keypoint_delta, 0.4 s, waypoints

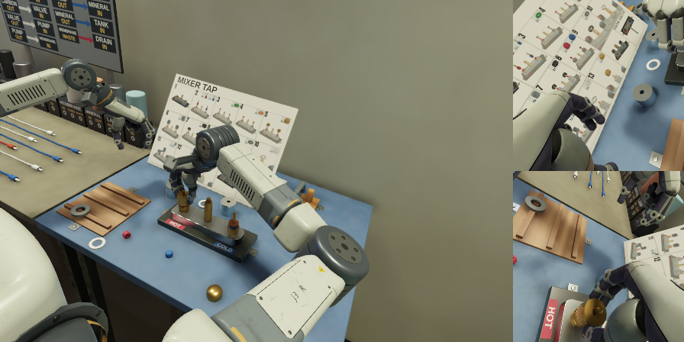R -129 485 615, 0 100 0, -70 0 71, 29, tips 15 25 125, 24 70 125, 7 68 125, -10 43 56, -22 41 51. L -307 435 765, 0 100 0, -91 0 -41, 51, tips 15 -14 124, 24 -80 126, 6 -80 125, -10 -40 66, -22 -39 59. Base. Camera 576, 7 53 84, 99 -12 0

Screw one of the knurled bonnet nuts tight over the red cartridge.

R499513500491501510512501489t500511498i499494499m500495499r499499500l500500500 L500500500496500498504500502t500500500i500500500m500500500r500500500l500500501 B500500500
